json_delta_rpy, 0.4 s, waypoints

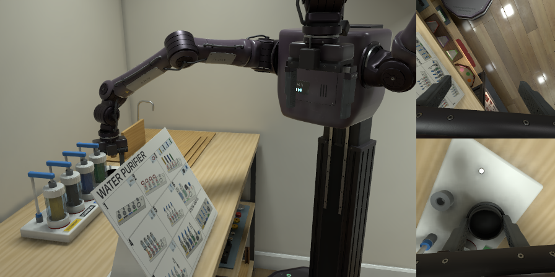R 518 -529 829, 0 0 -100, -94 35 0, 54. L 462 221 1178, 0 0 -100, 0 100 0, 110. Base. Camera 1113 620 1363, -64 -70 -32, -73 68 -2

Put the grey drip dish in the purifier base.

{"right": {"position": {"x": -0.3, "y": 0.3, "z": -0.4}, "rotation": {"roll": 0.1, "pitch": 0.0, "yaw": 0.0}, "grip": 0.60}, "left": {"position": {"x": -0.3, "y": 0.0, "z": -0.3}}, "base": {"forward": -0.1, "left": -0.1, "turn_left": 0.0}}
